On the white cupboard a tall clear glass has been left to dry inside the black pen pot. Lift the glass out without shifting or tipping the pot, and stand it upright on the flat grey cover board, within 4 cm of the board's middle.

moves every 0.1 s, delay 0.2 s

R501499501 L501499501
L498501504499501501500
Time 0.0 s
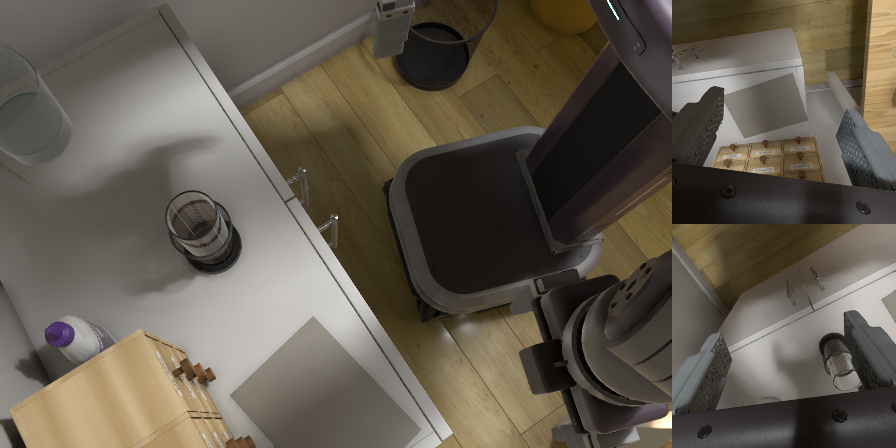C573 R505641348500600500526500404094e535530381 L543641261501600501526500404094e566524292

L492505507497501502500
L485511512495503505500
L477517517493505507500
L470523521492505510500
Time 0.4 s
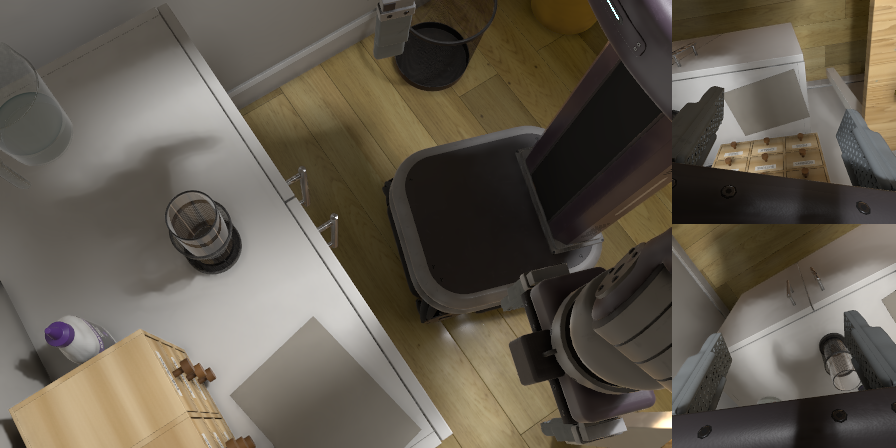C573 R505641348500600500526500403094e536530381 L539643263497600497524497403094e564525293

L466527525492506512500
L465528527493506513500
L464528529494506514500
L462528531495506515500
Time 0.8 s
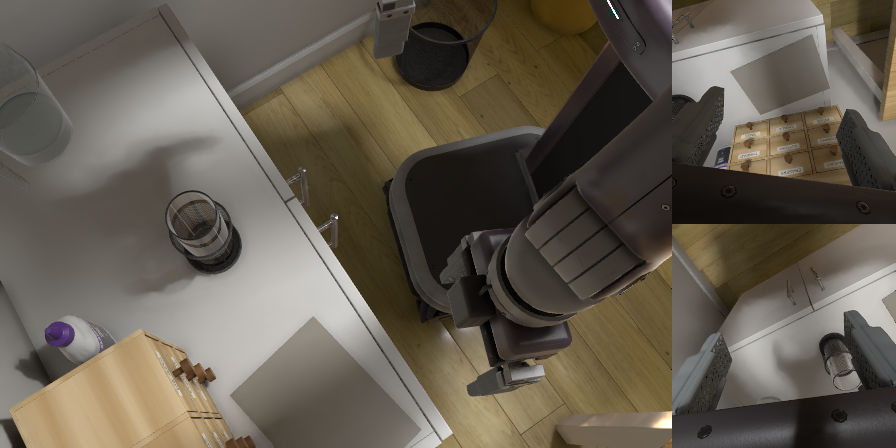C573 R505641348500600500526500403094e536530381 L525655272482597486517489402094e553532294

L464529530496506515500
L465529529497505516500
L465529529499504516500
L465528529500504517500e467544513
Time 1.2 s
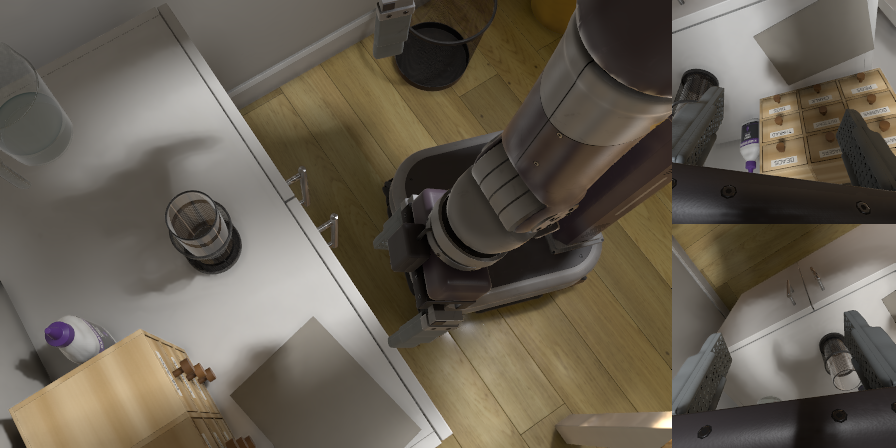C573 R505641348500600500526500403094e536530381 L509668283461590481512485402094e538546298

L465528529501504517500
L464528528502503518500
L464527527503503519500
L465524525503503519500
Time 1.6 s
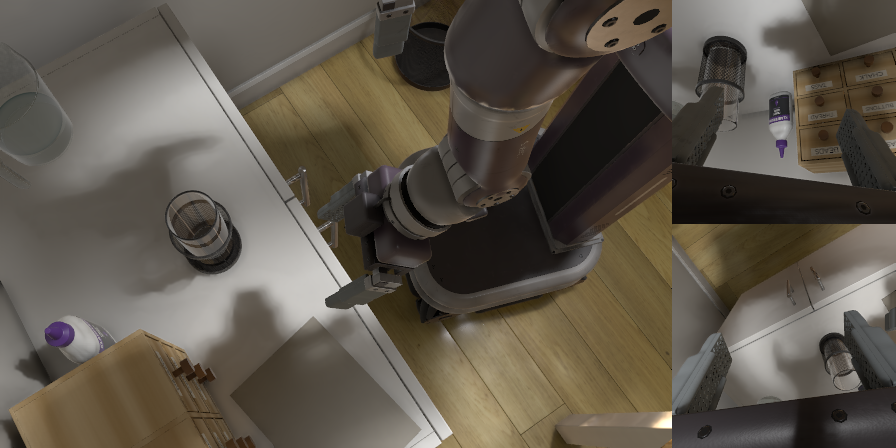C573 R505641348500600500526500403094e536530381 L493681295440578483511487401094e526566305

L466521522504504518500
L470516518505505516500
L475510513505506515500
L481505509504505512500
